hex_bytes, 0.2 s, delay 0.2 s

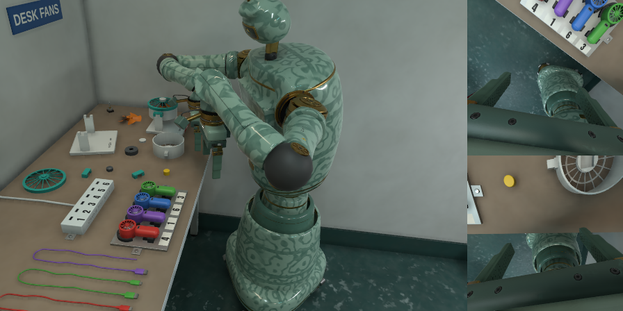R -89 595 1088, 0 100 0, -12 0 99, 110. L -27 502 797, 0 100 0, -27 0 96, 110. Base. Camera 707, 3 51 86, 100 -7 0

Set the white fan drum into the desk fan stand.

8008008008008008000008008008008008008000008957E2824
